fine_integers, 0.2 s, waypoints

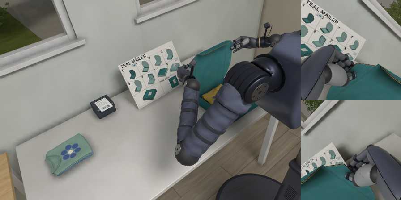R 580 -178 270, 22 94 -27, 97 -23 0, 0, tips 15 39 124, 21 52 125, 4 54 126, -12 56 123, -27 50 109. L 535 129 270, 49 -83 -26, -87 -50 -1, 0, tips 15 -41 124, 21 -54 125, 3 -56 125, -13 -57 122, -28 -52 110. Base. Camera -322 664 902, 74 -24 -63, -41 -90 -14
57961,-17804,27027,-15942,-12646,-12142,0,1469,3947,12440,2085,5246,12480,425,5355,12619,-1248,5556,12257,-2723,5011,10943,53495,12934,26976,18253,-10615,14009,0,1461,-4114,12409,2108,-5395,12483,344,-5551,12505,-1319,-5735,12207,-2798,-5150,10955,0,0,0

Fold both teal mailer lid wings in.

57760,-17678,26926,-16226,-12295,-12460,0,1602,5388,11937,2004,4781,12297,452,4814,12376,-1256,5151,12196,-2731,5004,10943,53496,12729,26890,18467,-10260,14221,0,1672,-5380,12023,2006,-4575,12279,445,-5032,12301,-1262,-5340,12072,-2783,-5200,10951,-3,0,-1
